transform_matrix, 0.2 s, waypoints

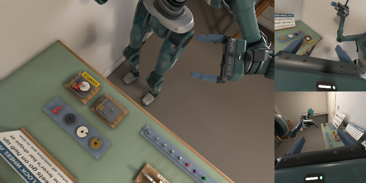R 410 25 438, -10 99 -9, 99 11 9, 110. L 286 321 342, 54 -81 -24, -78 -59 21, 110. Base. Camera 656 383 745, -34 -21 -92, -73 67 12
right matrix: -0.101 0.990 -0.097 0.410 0.083 0.105 0.991 0.025 0.991 0.093 -0.092 0.438; gripper: 0.110
left matrix: 0.312 -0.782 0.540 0.286 -0.070 -0.586 -0.807 0.321 0.948 0.214 -0.238 0.342; gripper: 0.110
base: 0.000 0.000 0.000

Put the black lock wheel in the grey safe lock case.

right matrix: -0.101 0.990 -0.097 0.410 0.084 0.105 0.991 0.026 0.991 0.092 -0.093 0.438
left matrix: 0.312 -0.782 0.540 0.286 -0.069 -0.586 -0.808 0.322 0.948 0.215 -0.237 0.342
base: 0.001 0.010 -0.017
